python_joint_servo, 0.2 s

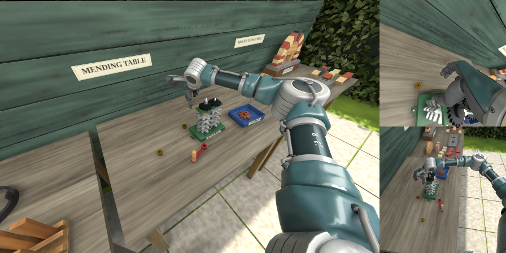R joints 100 48 -98 81 66 -66 54, 689 -267 191, 0 -2 -100, 96 -27 1, 56, tips 15 11 124, 24 82 125, 7 82 126, -10 40 66, -22 40 59. Torso joints 629. Base. Head -23 42. Camera 131 -36 576, 68 -28 -68, -39 -92 0
arm.servo_j([1.739, 0.832, -1.718, 1.413, 1.154, -1.160, 0.950])
arm.gripper.move(0.056)
arm.move_thumb(0.015, 0.011, 0.124)
arm.move_index(0.024, 0.082, 0.125)
arm.move_middle(0.007, 0.082, 0.126)
arm.move_ring(-0.010, 0.040, 0.066)
arm.move_little(-0.022, 0.040, 0.059)
torso.move(0.629)
base.move(0.000, 0.000, 0.000)
head.move(-0.395, 0.740)

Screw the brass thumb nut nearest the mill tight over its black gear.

arm.servo_j([1.684, 0.754, -1.739, 1.368, 1.058, -1.211, 1.176])
arm.move_thumb(0.015, 0.010, 0.124)
arm.move_index(0.023, 0.082, 0.125)
arm.move_middle(0.007, 0.082, 0.125)
arm.move_little(-0.021, 0.039, 0.060)
